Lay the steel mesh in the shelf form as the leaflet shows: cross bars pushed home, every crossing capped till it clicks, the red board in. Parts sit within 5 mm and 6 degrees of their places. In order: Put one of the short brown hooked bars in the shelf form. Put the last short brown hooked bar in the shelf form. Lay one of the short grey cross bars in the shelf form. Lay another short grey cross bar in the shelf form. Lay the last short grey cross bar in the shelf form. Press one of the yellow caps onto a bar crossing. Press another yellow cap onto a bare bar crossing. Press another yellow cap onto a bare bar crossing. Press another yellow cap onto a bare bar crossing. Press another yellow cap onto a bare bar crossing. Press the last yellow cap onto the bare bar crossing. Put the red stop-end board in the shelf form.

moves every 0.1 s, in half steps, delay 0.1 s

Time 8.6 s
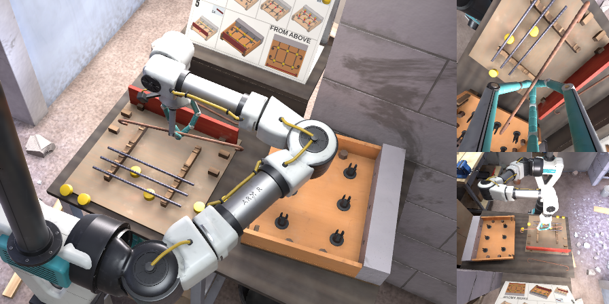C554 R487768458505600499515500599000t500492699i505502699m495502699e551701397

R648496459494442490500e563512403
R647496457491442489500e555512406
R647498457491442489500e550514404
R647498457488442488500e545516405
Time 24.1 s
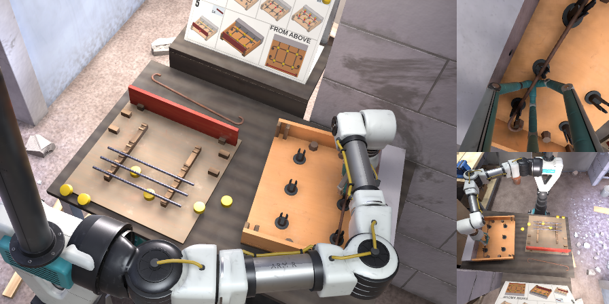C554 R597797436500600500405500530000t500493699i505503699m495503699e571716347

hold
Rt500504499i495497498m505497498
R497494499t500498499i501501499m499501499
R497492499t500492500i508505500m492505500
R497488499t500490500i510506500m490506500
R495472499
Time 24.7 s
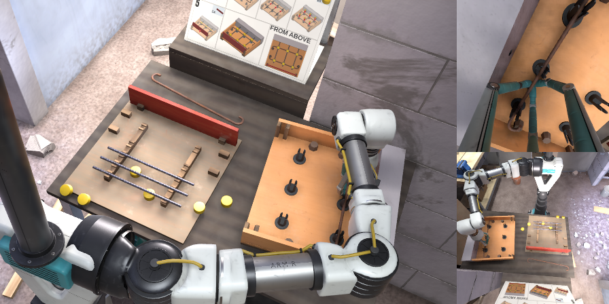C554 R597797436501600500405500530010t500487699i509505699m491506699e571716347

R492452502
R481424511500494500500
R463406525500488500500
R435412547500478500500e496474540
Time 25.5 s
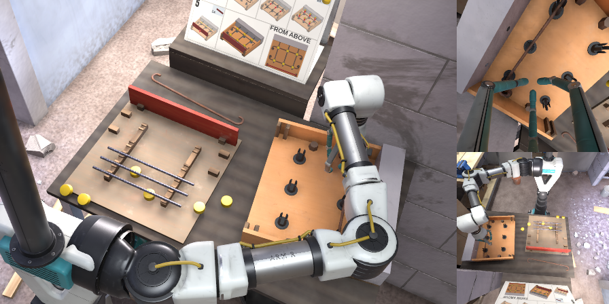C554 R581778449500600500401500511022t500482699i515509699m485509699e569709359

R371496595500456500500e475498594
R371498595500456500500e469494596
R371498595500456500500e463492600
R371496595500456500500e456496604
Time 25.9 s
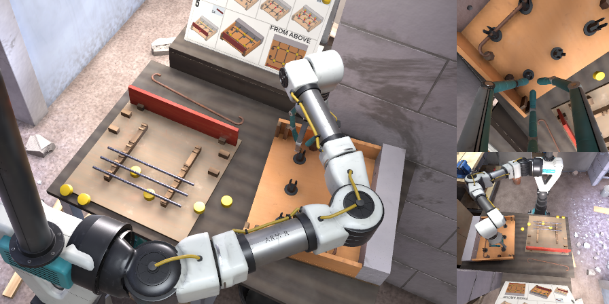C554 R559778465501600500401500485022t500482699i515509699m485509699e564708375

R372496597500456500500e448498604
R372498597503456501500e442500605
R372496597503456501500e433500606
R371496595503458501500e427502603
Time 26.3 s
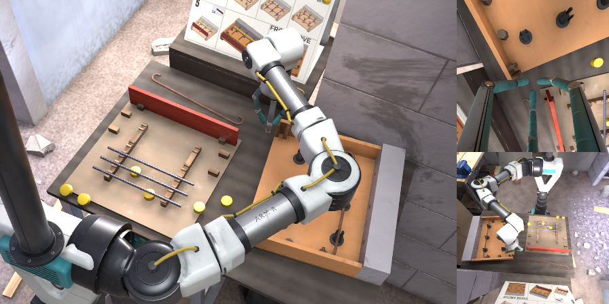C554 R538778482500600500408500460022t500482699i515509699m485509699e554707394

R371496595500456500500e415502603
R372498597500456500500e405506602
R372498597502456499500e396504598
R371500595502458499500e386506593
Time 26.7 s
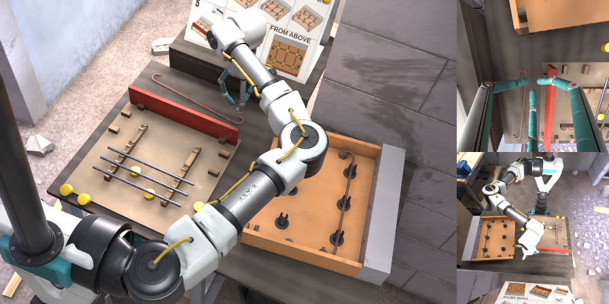C554 R516777498500600499422500438022t500482699i515509699m485509699e538707412

R374502593502458499500e375508590
R385520584502462499500e374518581
R401540572503466501500e384530568
R428566551503476501500e413542546
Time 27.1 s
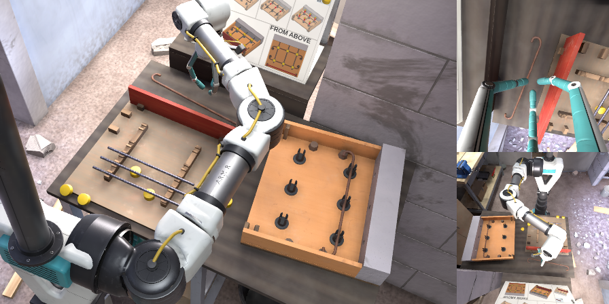C554 R495780514500600499439500421022t500482699i515509699m485509699e517709426

R455580530503484501500e443548530
R478580514
R491564505
R497536499
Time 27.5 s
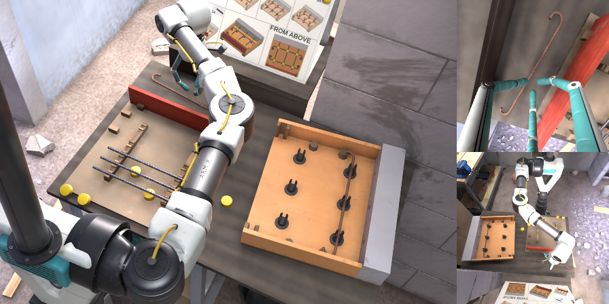C554 R488793520500600500446500416022t500482699i515509699m485509699e510717430

R498516497
hold
hold
hold
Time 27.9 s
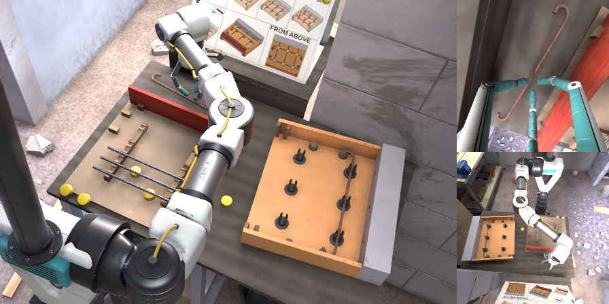C554 R488796520500600501446500416022t500482699i515509699m485509699e511718429

R497510499
R497524499499500498500
R496538498
R496544498
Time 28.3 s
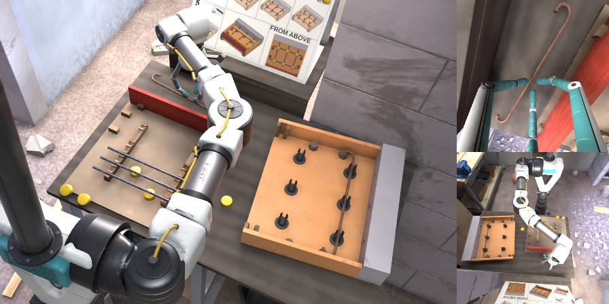C554 R488800520500600500446500416022t500482699i515509699m485509699e509720430

R496538498
R496528498
hold
hold
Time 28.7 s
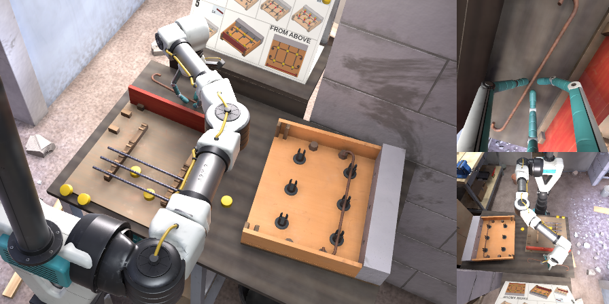C554 R488805520500600500446500416022t500483699i515509699m485509699e509723430

Ri499500500
R499502498t500505499i494497499m506497499
Ri493496498m506496498
Rt500504499m506497498
Rt500497501i500500501m500500501
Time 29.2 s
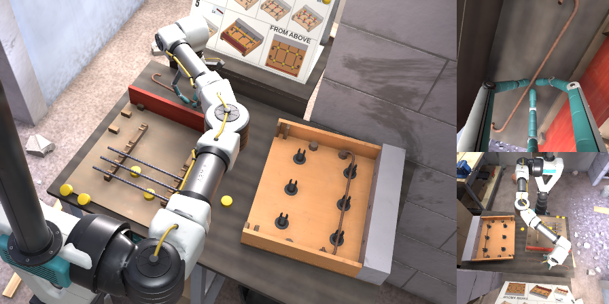C554 R488805520500600500446500416011t500486698i509505698m490506697e508723430

Ri500500502m500500502
hold
Ri498499501m502499501
Ri497499501m503498501
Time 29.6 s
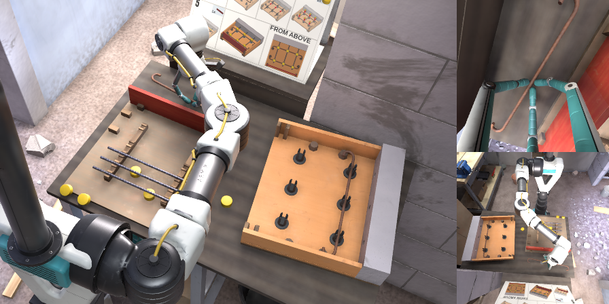C554 R488805520500600500446500416012t500484699i509505699m490505699e509723430

Ri496498500
Ri496498500m504498500
Ri495498500m505498500
Ri496498500m504498500
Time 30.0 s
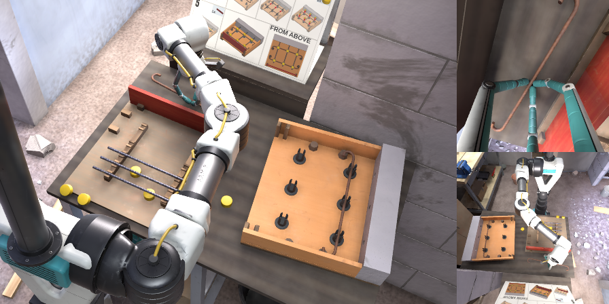C554 R487805520500600500446500416008t500483699i506503700m494504699e508723430

Rt500501500i499499500m501499500
Rt500512496i485491493m515492493
Rt500524491i472483484m529484484
Rt500526490i467481481m533482481
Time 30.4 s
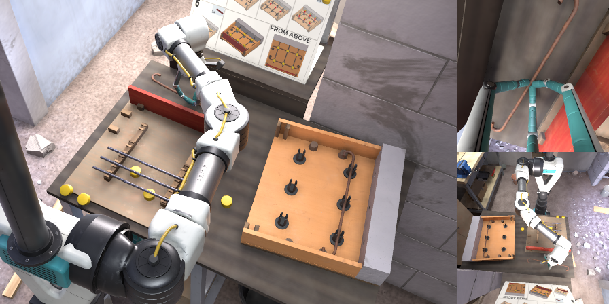C554 R488805520500600500446500416001t500488698i504502699m496502699e508723430

Rt500518493i474486486m526486486
Rt500512496i477487488m523487488
R498500497t500513495i476486487m524487487
R498496497
Rt500509497i483491491m516491491
R498494497t500499501i499500498m501500498
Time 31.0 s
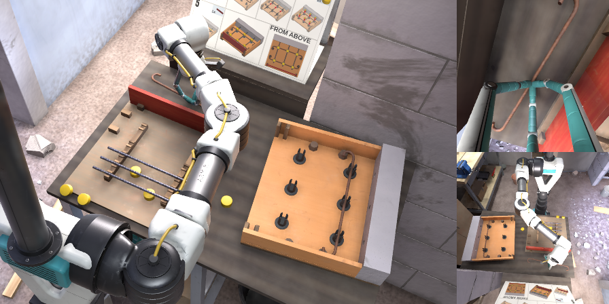C554 R488805520500600500446500416000t500491696i503501699m496502698e509723430

R499496498498500501500t500493503i510506501m491506501
R501498502497502502500t500491503i511507501m490507501
R499502503495500503500t500492503
R499504503495500503500t500498501
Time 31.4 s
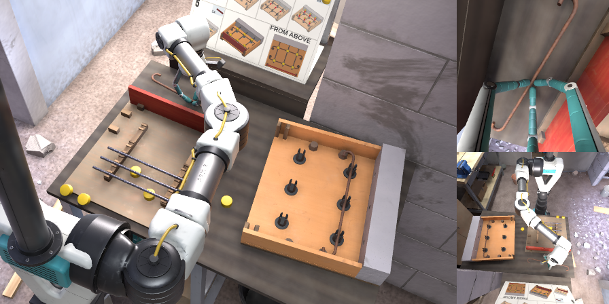C554 R488805520500600499446499416018t500483699i513507699m487508699e506723431

R497504499
hold
R498506497
hold
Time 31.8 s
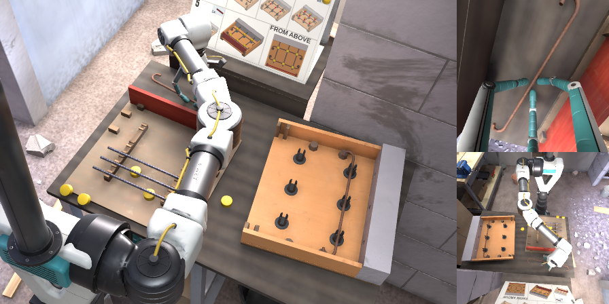C554 R488805521499600497446497416021t500483699i515509699m485509699e504723431

hold
R497504495502500499500t500505500i496498500m503498500
hold
Ri496497500m503498500
Rt500504500i496497500m504498500
R496502498t500504500i496498500m503498500
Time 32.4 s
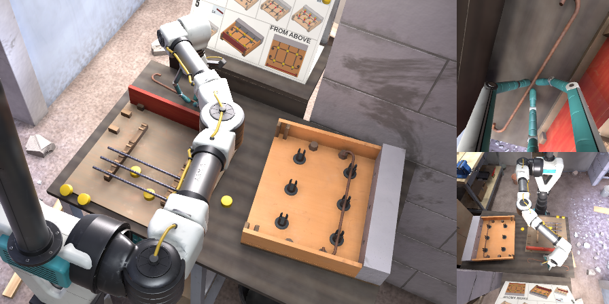C554 R488805520499600498446498416013t500488699i512507699m489507699e506723431

Rt500505500i495497500m504498500
Rt500499500i495497500m504497500
Ri495496500
Ri495496500m504496500
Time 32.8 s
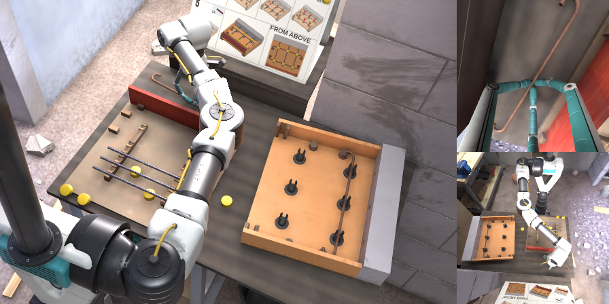C554 R488805520499600498446498416008t500488700i509505700m492506700e506723431

Ri494496500m504496500
Rt500502499i497498499m501498499
Rt500507498i493495497m506496497
Rt500508497i491494495m508495495
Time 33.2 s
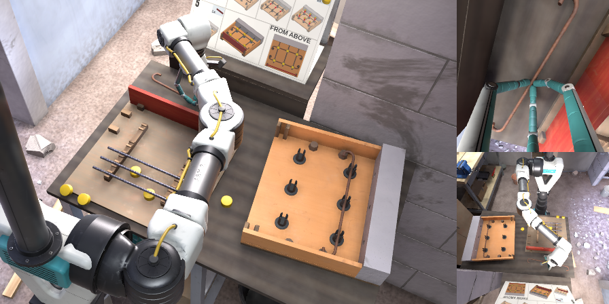C554 R488805520499600498446498416005t500487699i506504700m495504699e505723431

hold
Rt500507498m507495497
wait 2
R496500498
R496498498
R496496498
R496492498
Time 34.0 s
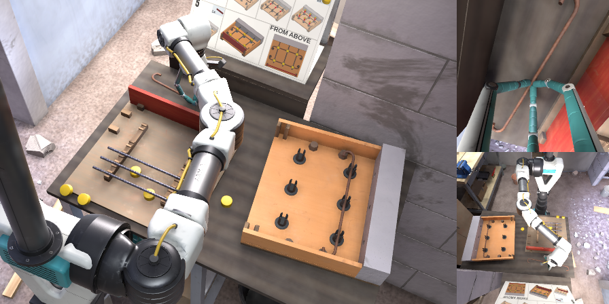C554 R488805520499600498446498416003t500488699i505504699m496504699e506723431

R496486498
R498480497i492495497
R499478498
R499476498t500504499i490496497m509496497
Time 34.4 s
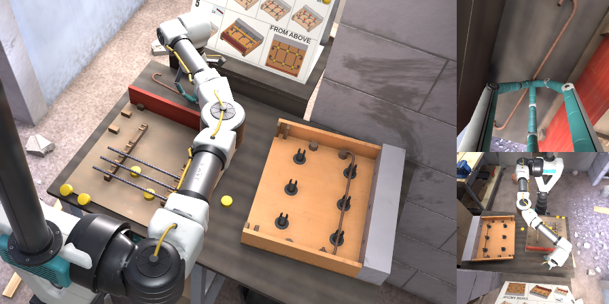C554 R488803520499600498446498416000t500492698i505502699m496502699e506722431

R496478498t500506498i489495496m510495496e492486502
R498498497t500501502i497500501m502500501e492504502
Rt500501502e492508502
Rt500503501
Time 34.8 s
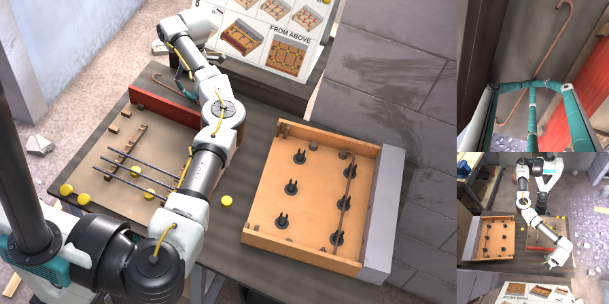C554 R488802520499600498446498416000t500492700i505502701m495503700e506722431

Rt500503499i495498498m504498498
Rt500509497i488493495m512493495
Rt500513495i482490492m518490492
Rt500509496i486492493m513493494
Rt500500498i497499497m503499497
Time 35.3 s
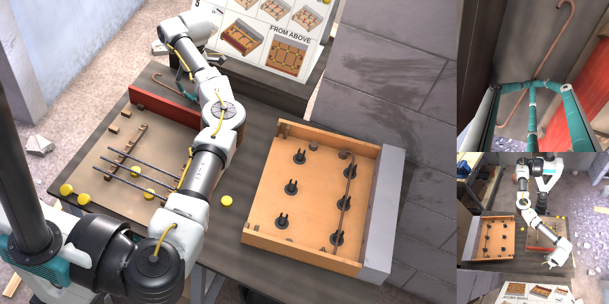C554 R488802520499600498446498416000t500494699i504502700m496502700e506722431

Rt500492500i507505499m493504499
Rt500490501i509506500m491506500
Rm492505501
Rt500497500
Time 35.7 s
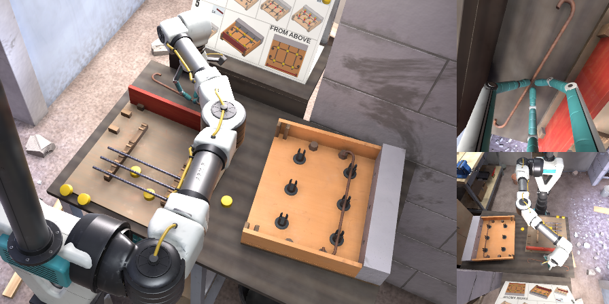C554 R488802520499600498446498416017t500484700i512507700m488507699e506722431

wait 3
R496502498
R496508498
R496516498
R499516498
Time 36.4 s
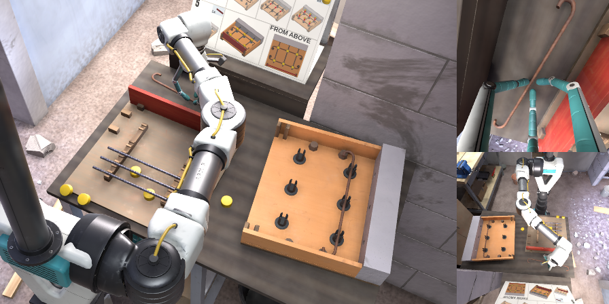C554 R488803520499600498446498416019t500484699i513508700m487508699e506723431

R499514498502502499500
hold
hold
hold
